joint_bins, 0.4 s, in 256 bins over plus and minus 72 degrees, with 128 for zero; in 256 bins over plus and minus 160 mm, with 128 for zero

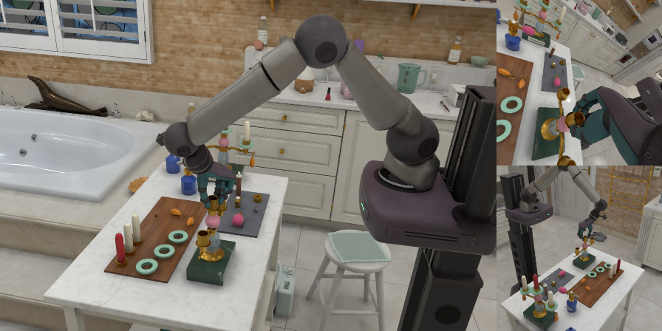R joints -28 50 -19 82 -12 77 141, 523 45 1033, 1 0 -100, -54 -84 0, 22, tips 14 26 124, 24 63 125, 6 63 125, -10 43 56, -22 42 51. Torso joints 821. Base. Camera 311 981 1602, 12 -89 -44, -99 -15 4

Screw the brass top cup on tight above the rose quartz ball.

134 134 125 117 148 142 151 18 128 128 128 128 126 127 128 129 129 128 128 128 128 128 128 128 128 128 128
